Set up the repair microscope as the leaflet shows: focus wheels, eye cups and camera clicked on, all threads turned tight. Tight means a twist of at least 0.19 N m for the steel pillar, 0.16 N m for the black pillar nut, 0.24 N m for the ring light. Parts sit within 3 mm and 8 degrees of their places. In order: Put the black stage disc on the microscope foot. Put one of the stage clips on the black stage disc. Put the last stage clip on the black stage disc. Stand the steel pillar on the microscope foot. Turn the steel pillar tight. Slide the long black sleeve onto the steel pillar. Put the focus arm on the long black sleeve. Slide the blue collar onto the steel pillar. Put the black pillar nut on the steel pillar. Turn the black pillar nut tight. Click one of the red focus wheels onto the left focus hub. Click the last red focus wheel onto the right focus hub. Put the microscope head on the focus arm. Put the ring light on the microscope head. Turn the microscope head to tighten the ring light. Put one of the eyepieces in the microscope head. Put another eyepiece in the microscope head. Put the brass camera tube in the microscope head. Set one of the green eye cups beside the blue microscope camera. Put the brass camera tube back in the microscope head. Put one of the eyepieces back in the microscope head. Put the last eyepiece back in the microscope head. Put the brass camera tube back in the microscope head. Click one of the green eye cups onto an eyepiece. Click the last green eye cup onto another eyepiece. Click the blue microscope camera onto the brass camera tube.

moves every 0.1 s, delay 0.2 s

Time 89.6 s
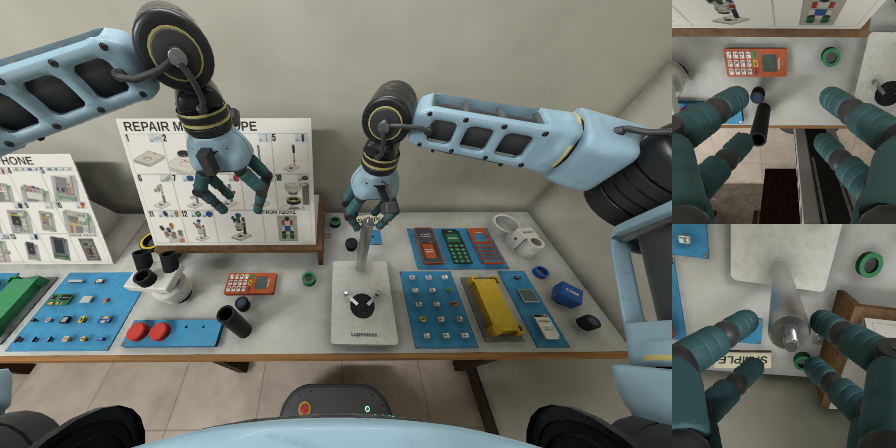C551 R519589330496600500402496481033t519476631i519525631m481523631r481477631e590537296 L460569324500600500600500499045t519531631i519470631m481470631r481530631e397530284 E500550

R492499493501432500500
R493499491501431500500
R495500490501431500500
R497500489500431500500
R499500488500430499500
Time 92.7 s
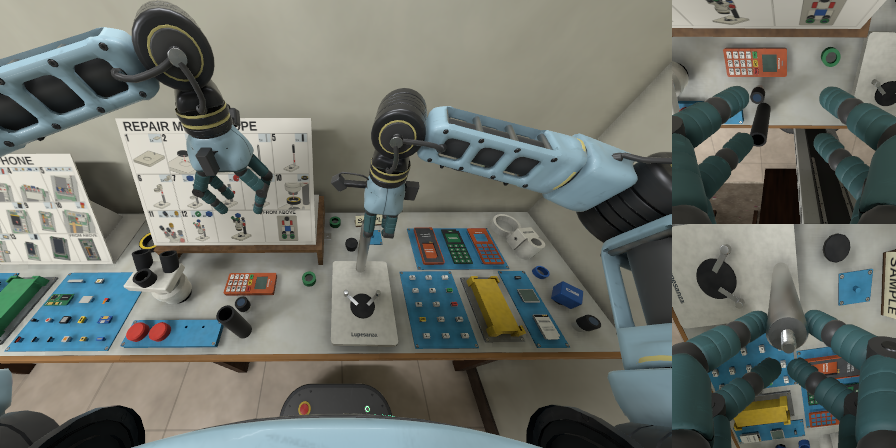C551 R523589324501600503514497599019t519484630i519519631m481506627r481495627e594545295 L460569324500600500600500499045t519531631i519470631m481470631r481530631e397530284 E500550

R500499498500508500500t500532480i500451461m500466470r500534470
R499499496500523500500i500452462m500467471r500533471
R498499493500541500500t500531481i500452463m500467472r500533472
R496499492500555500500i500452464m500467473
R493499492500564500500
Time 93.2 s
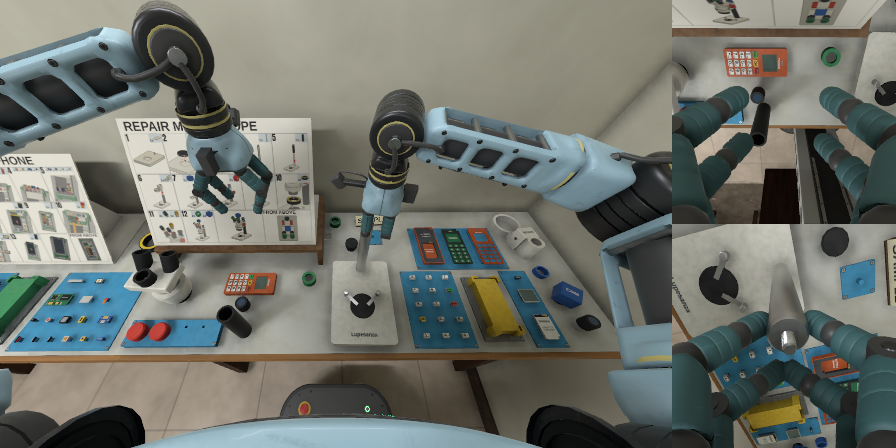C551 R523589323501600503530497595018t519485630i519519631m481505626r481496626e593545295 L460569324500600500600500499045t519531631i519470631m481470631r481530631e397530284 E500550

R492499493500568501500t500530482m500468473r500532473
R491499495500569501500e490494504
R490499497500570501500i500453465m500468474r500532474
R490499499499570501500
R490499502500570501500
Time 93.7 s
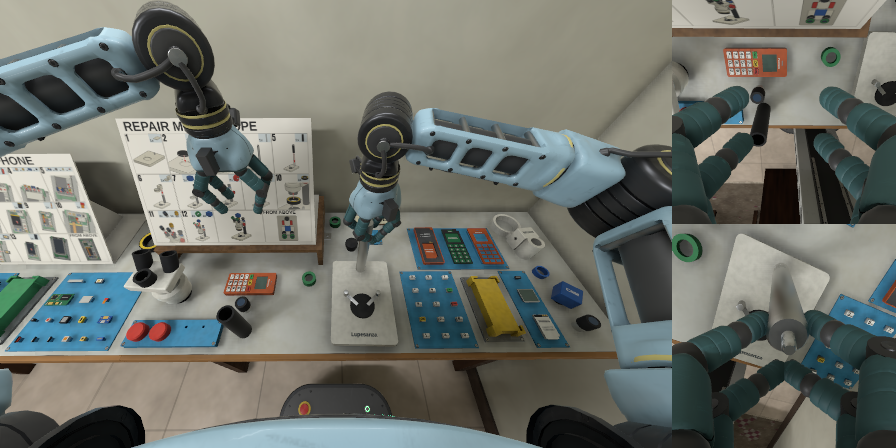C551 R520589321503600501596497528018t519485630i519519631m481505626r481496626e590544297 L460569324500600500600500499045t519531631i519470631m481470631r481530631e397530284 E500550

R491499504500569500500
R492499506500569500500t500530483
R494499507500570500500
R496499508500570501500e495494501
R498499509500569500500
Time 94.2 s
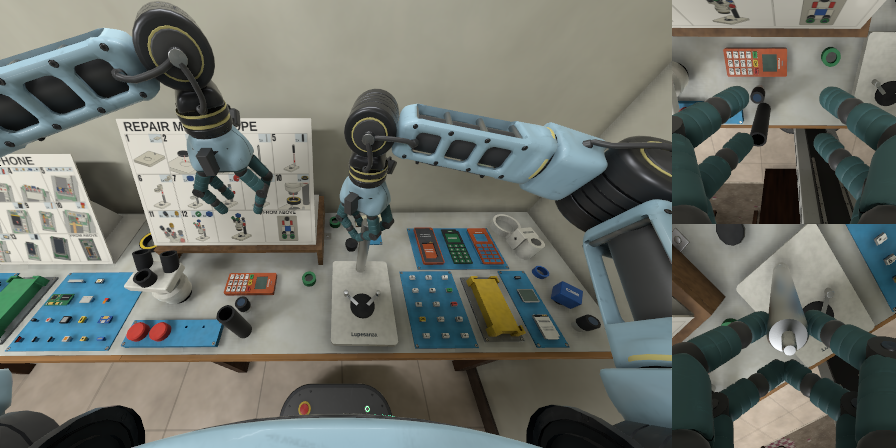C550 R515589323502600497571496429018t519485630i519519631m481505626r481496627e586542298 L460569324500600500600500499045t519531631i519470631m481470631r481530631e397530284 E500550

R500499510501569500500i500454466m500469475r500531475
R502499509501569500500
R504499509501570500500
R507499508500570500500
R508499507500570500500
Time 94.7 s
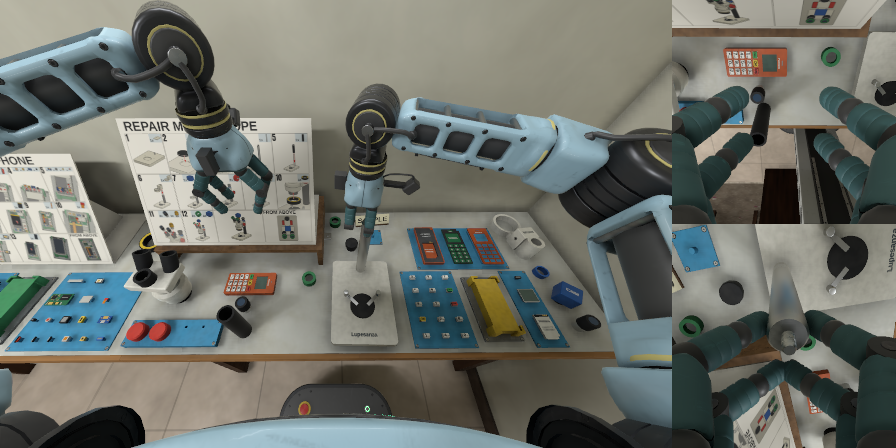C551 R515589327498600497472497404018t519485630i519519631m481505626r481495627e586540298 L460569324500600500600500499045t519531631i519470631m481470631r481530631e397530284 E500550

R510499505500569500500
R511499502500569500500
R509499501500556500500
R506499500500534500500
hold
